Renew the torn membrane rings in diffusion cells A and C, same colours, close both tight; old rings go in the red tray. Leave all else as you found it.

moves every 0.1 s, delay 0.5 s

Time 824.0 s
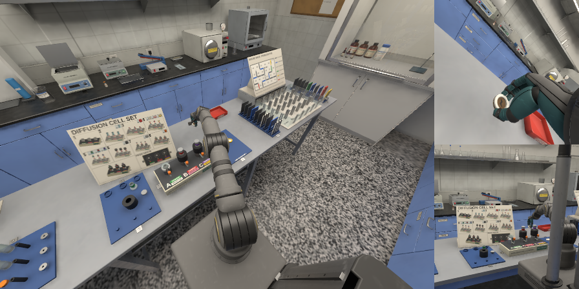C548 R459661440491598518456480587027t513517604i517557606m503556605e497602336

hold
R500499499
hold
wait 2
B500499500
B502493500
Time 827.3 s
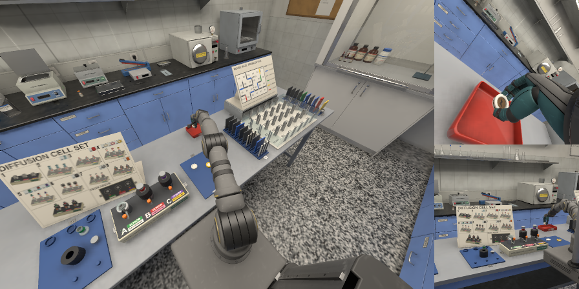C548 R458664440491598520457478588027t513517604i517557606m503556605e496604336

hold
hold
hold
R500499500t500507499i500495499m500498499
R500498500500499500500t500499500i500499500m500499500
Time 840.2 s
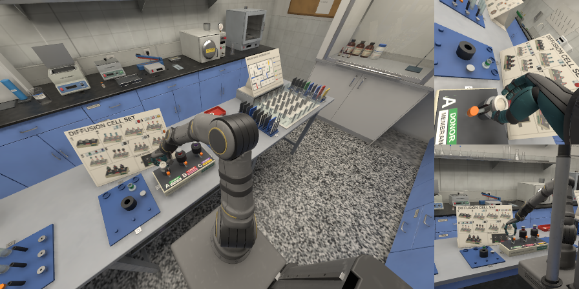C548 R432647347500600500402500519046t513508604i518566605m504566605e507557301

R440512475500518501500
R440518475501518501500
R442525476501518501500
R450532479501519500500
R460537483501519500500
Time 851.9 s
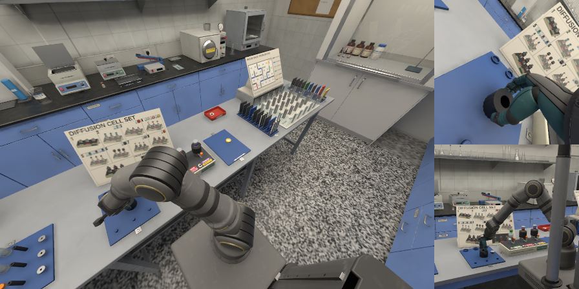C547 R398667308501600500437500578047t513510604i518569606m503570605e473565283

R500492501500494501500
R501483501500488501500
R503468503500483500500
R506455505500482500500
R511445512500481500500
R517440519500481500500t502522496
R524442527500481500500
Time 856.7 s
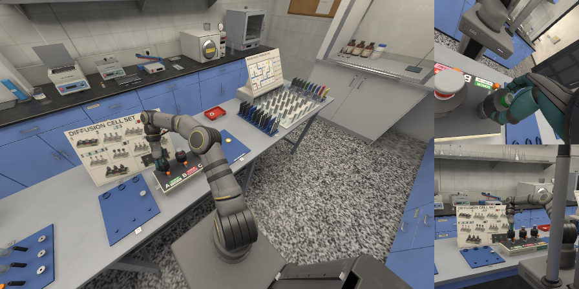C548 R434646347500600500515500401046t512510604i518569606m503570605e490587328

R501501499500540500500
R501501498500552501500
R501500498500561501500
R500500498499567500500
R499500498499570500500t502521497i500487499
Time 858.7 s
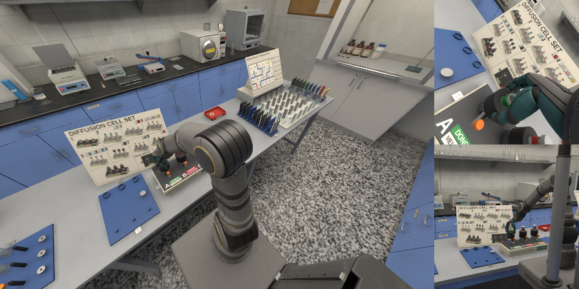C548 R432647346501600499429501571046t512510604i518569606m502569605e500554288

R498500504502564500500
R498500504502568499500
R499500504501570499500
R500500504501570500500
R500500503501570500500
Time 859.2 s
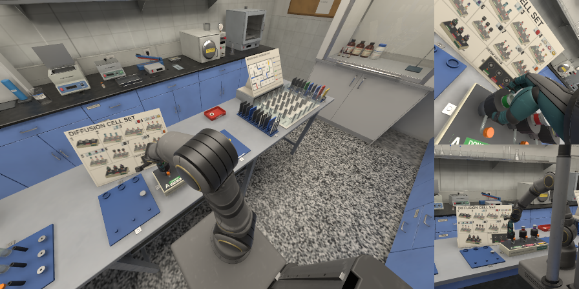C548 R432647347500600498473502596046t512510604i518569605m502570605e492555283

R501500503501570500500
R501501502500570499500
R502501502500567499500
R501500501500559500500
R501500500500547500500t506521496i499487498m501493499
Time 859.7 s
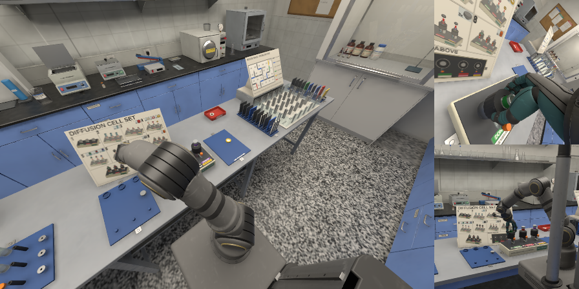C547 R433647348499600500565501576047t512510605i518568605m502569605e474564284

R501500500499530500500
hold
hold
Rt501520497
hold
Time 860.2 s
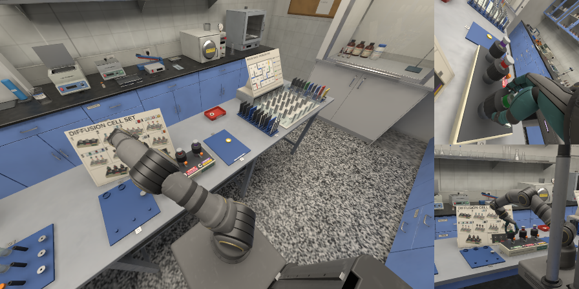C548 R433647348500600501600500498046t512510605i518569605m502570605e463579294

Rt500518497i499487499m501494499
Rt501508500i499494500m501497500
R500500500t501500500i500501500m500501500
R500500500500498500500t501499500m500501500
R500500500500496500500t501499500i500502500m500502500
R500500499500490500500t500498500i500502500m500502500
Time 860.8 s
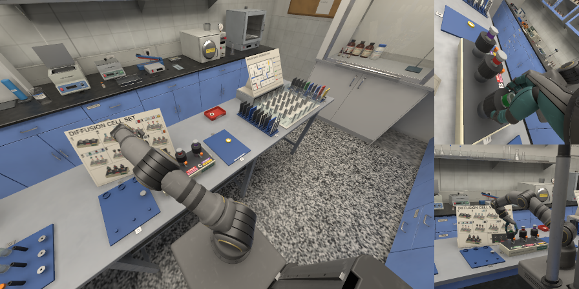C548 R433647348500600500599500484048t515509605i518570606m502570605e462581297

R500500499500484500500t500496500i500504500m500504500
R500500499500468500500t499494500i500505500m500505500
R501500500500451500500t498496500i500503500m501503500
R501499500500437500500i500500499m501501500
R501499500500430500500i500499500
R500499500501428500500t499500500i500499500
R500499499501427500500
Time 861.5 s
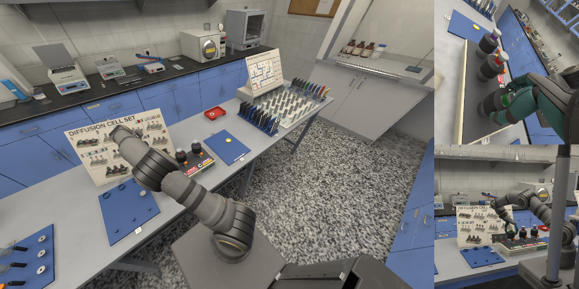C548 R433647347500600500600500497055t515507605i518574605m502574605e463578293

R500500499500427500500
R500500499500427500500
R501500499500431500500
R501500499500436500500
R501500499499443501500
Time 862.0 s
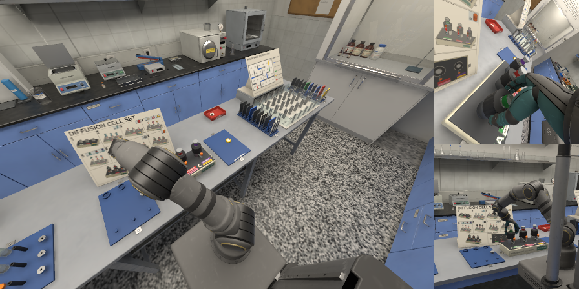C548 R433647348500600500557500583059t513503605i518575605m503576605e476563283

R500499500500452501500
R500498502500461501500
R501498502501466501500
R501499503501469501500
R501499502500468501500
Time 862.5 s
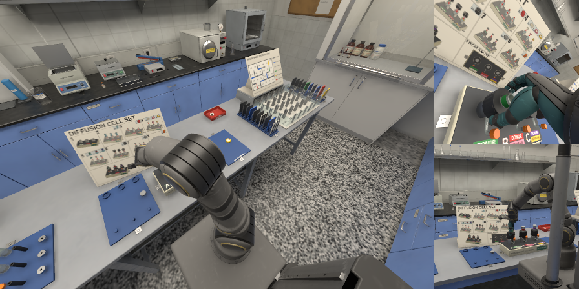C548 R433647347501600499464501593059t513503605i518575605m503576605e494554283

R500499502500464501500
R498498502500460501500
R498497501500456502500
R498497501499448502500e520517545
R499498501499438501500
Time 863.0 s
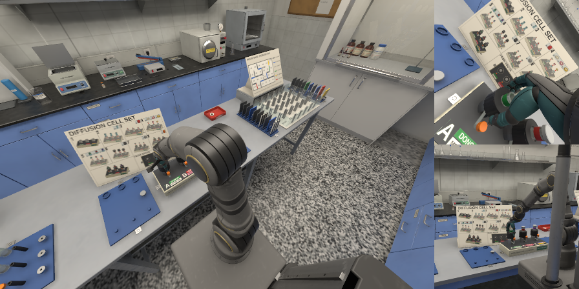C548 R434647347501600500423501564059t513503605i518575605m503576605e501554289

R500498502499431501500
R501499502499428501500
R502500502499428500500
R502501501499428500500
R502502501500427499500
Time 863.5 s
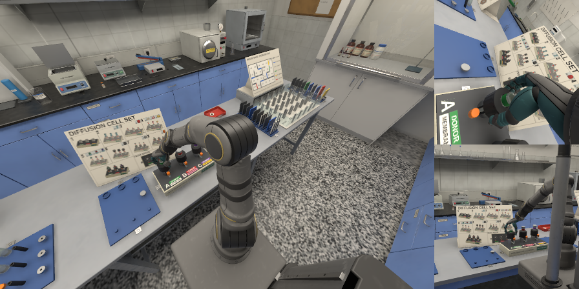C548 R433647347501600500401501512059t513503605i518575605m503576605e508559305

R502502501500428499500
R502502501500435499500
R501501501500445498500
R501501500500464498500
R501501500500481498500
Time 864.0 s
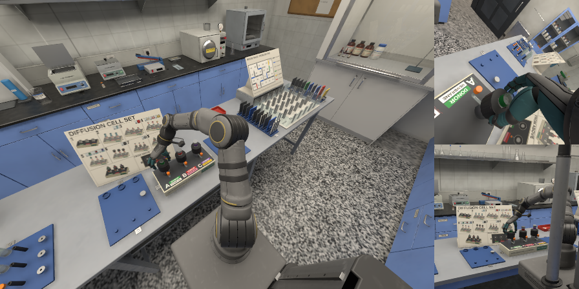C548 R433646347499600500438499421059t513503605i518575605m503576605e503575324

R501501500
hold
hold
hold
Rt500505500i500495500m500495500
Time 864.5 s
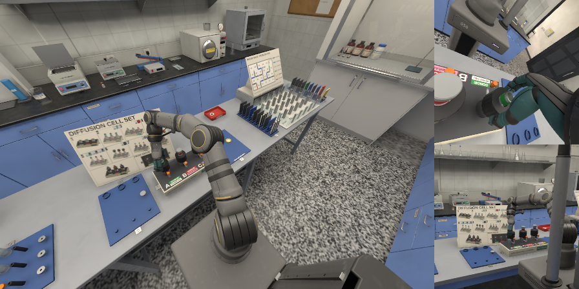C548 R433646347499600499512499401059t513503605i518575605m503576605e489587328

R501499500501501500500
R501499500501503500500i500495500m500495500
R501499500500506500500t500504500i500495500m500495500
R501500500500512500500t500504500i500501500m500495500
R501500500500520500500t500499500i500501500m500495500
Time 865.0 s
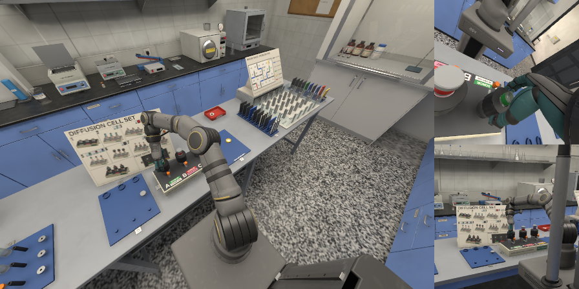C548 R433647347500600499515499401058t513504605i518574605m503575605e489588328

R502500500500537500500t500504500i500497500m500499500
R502499500500554500500t501512499i500491499m500497499
R501499500500566500500t502520498i500487499m500495499
R501499499500571501500t503520497m500494498
R500499499499573501500t503521497i499487499m500492499
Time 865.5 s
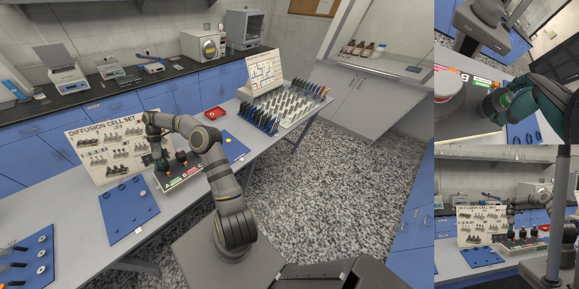C548 R433647347500600500503500400050t513508605i518571605m503569606e491585328

R500499499499574501500
R500499499499574500500i499487498
R500500499500573500500
R500500499500568500500
R500500499501562500500
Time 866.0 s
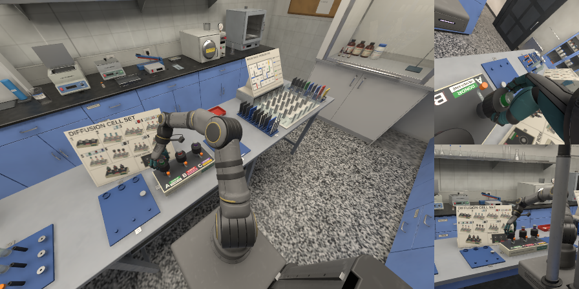C548 R433647346500600500419500441046t512509605i518568605m503568605e506571320

R500500499501555500500
R500500499501545501500
R499499499500537501500
R499499499500532501500t505521497
R498499499500531501500
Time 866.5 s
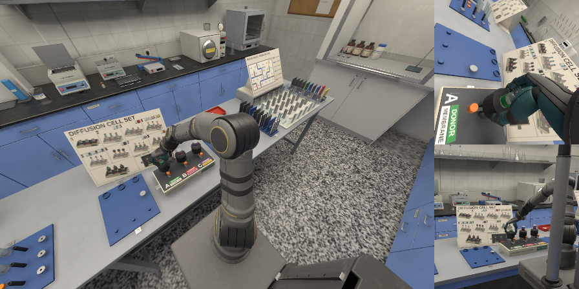C548 R433647347501600500403501526046t511509605i518568605m503568606e507556299

R498499499500534500500
R498499500501539500500
R498499501501543500500
R498499501502550500500
R498499502502559499500
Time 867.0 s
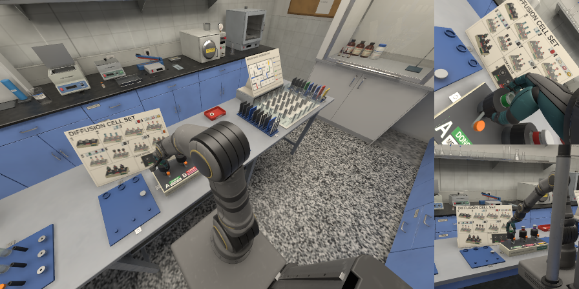C548 R433647347500600499435501576046t512510605i517569605m503568606e499554287

R498499502502566499500
R498499502501571499500
R498499502501573500500
R498499502501573500500
R499499502500573500500
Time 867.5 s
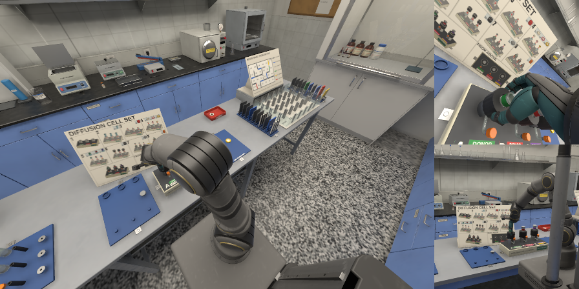C547 R433647347500600499499501600046t513509605i517569605m503568606e490556282

R499499501500573499500
R499499501500569499500
R499499500500559499500
R499499500500544500500
R500499500499526500500
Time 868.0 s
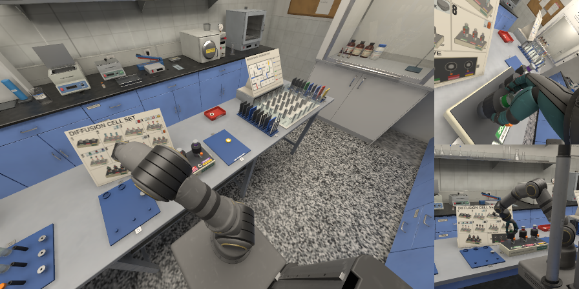C547 R433647348499600500579500561046t511509605i517568605m503568606e470568285

hold
hold
R500499501500501500500
hold
Rt503516498i500489499m501494498
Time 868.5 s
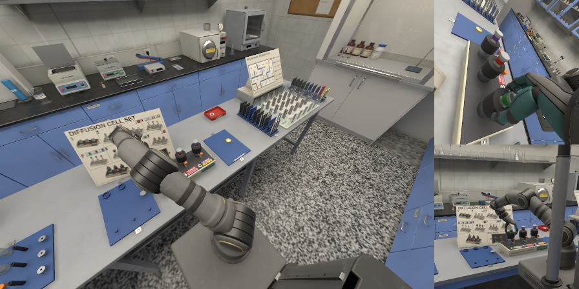C548 R433647347500600500599500486046t513510605i518569605m503568606e462581295

R500499501500499500500t501506500i500496500m500498500
R500499501500498500500t500499500i500501500m500501500
R500499501500491500500t500499500i500501500m500501500
R500499501500482500500t500498500i500502500m500502500
R500499501500465500500t500498500i500502500m500502500
R500499500500448500500t500495500i500505500m500506500
R500499500500435500500
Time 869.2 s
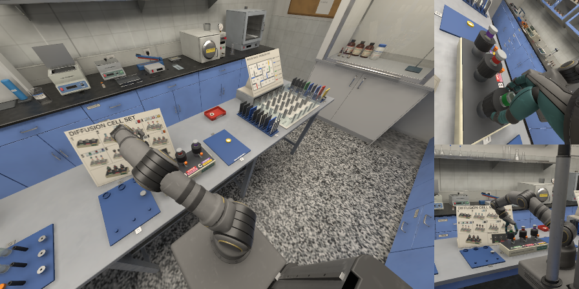C548 R433647347500600500599500485048t513509605i518570605m503569606e462581296

R501499500500429500500t500497500i500502500m501503500
R501499500500427499500
R500500499500426500500
R500500499501426500500
R500500499500427500500
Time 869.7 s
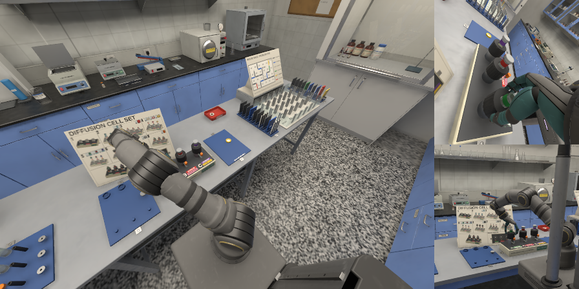C548 R433647347499600500596501527056t513505605i518574605m503574606e466572288

R500500498500431500500
R500500498500436500500
R501500499500443501500
R501499501500453501500
R501499502500462501500
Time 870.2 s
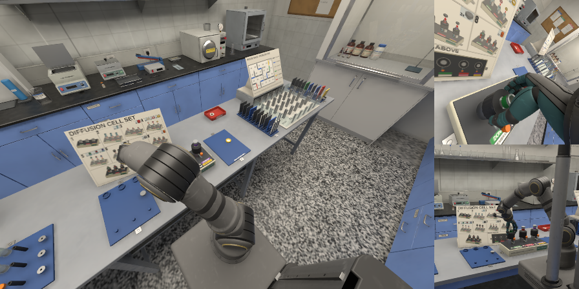C548 R433647348500600500516500599060t513503605i518575605m504576606e484558281

R501499503501468501500
R501499503501470501500
R500499502500468501500
R500498502500464501500
R499498501500461501500
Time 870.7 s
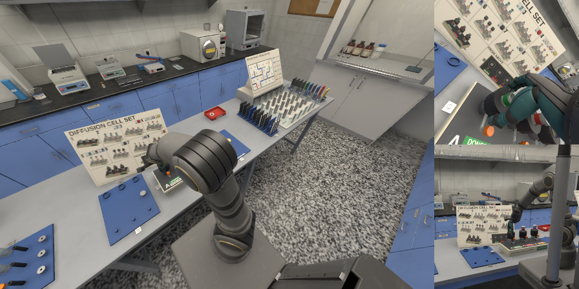C548 R433647346501600499441501581060t513503605i518575605m504576606e497554285

R498497501500458502500
R498498501499449501500
R498498501499439501500
R500499502499431501500
R501500502499428501500
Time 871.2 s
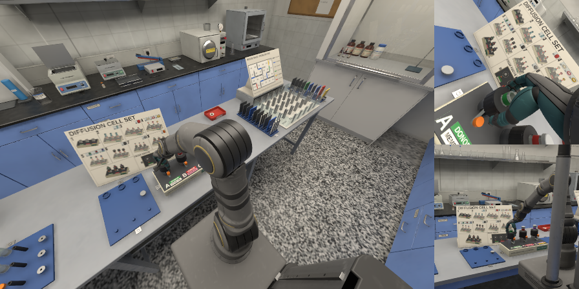C548 R434648347502600500414501550060t513503605i518575605m504576606e504555294

R502501502499427500500
R502501501500427500500
R502502501500427499500
R502502501500428499500
R502502501500435498500
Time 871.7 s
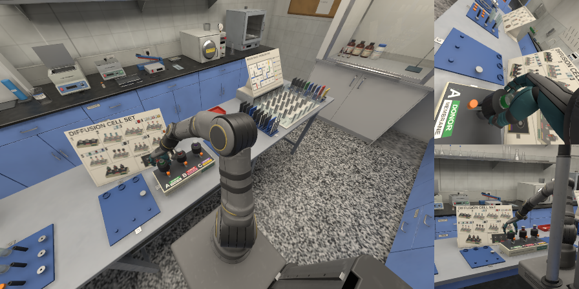C548 R432646347500600500407500463060t513503605i518575605m504576606e508564313

R501501500500445498500
R501501500500463498500
hold
hold
hold
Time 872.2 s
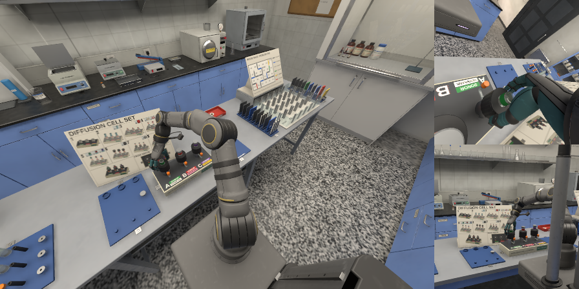C548 R433647347499600500483500401060t513503605i518575605m504576606e495582327

hold
Rt500501500i500497500m500498500
R500499500500501500500t500504500i500495500m500495500
R501499500500503500500i500495500
R501500500500506500500i500495500m500495500
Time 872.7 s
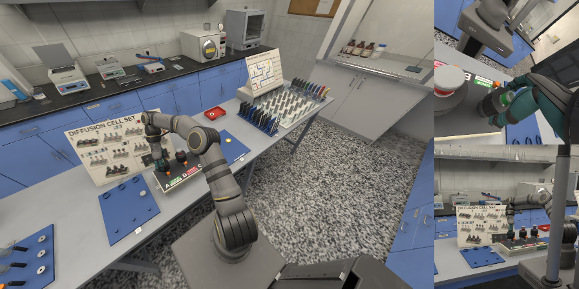C548 R433647347500600500515500401060t513503605i518575605m504576606e488587327

R501500500500512500500t500503500i501500500m500494500
R501500500500520500500t500503500i500501500
R502499500500537500500t500504500m500499499
R502499500500554500500t500502500i500497500m500498499
R501499500500566500500t501510500i500492500m500496499
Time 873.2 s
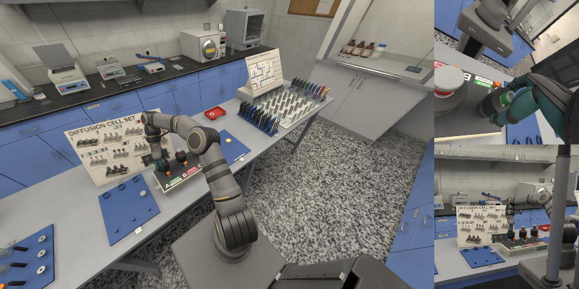C548 R433647347500600500511500401051t513507605i518571605m504570606e489587327

R501499499500571501500t502517498i500487499m500493499
R500499499500573501500t502519498m500492499
R500500499500574501500t503520497i499488498m500492498
R500500499499574500500
R500500499499573500500t503521497
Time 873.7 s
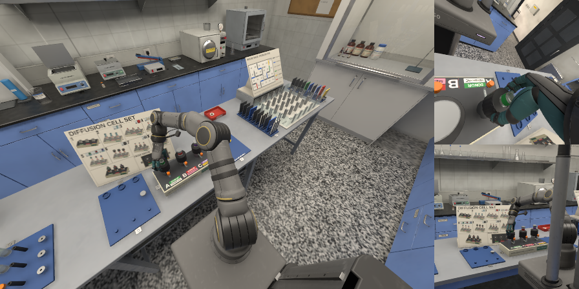C548 R433647347500600500459500409049t512508605i518570605m504569605e500578325

R500500500500568500500m500493499
R500500499501562500500
R500500500501554500500
R500499499501545501500
R499499499500537501500
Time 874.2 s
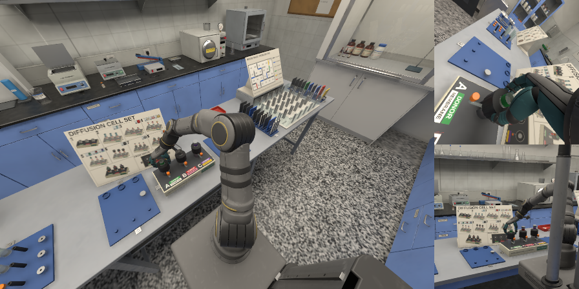C548 R433647347501600500400501499046t511508605i517568605m503567605e508560308

R499499499500532501500
R499499499500530501500
R499499499500532500500
R499499500500538500500t505519497
R498499501501543500500
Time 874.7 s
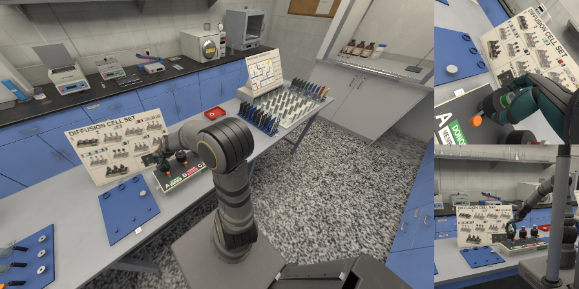C548 R433647347501600500420501560046t512509605i517568605m503568605e502554290

R498499501502549499500
R498499502502558499500
R498499502502566499500
R498499502501571499500
R498499501501573499500
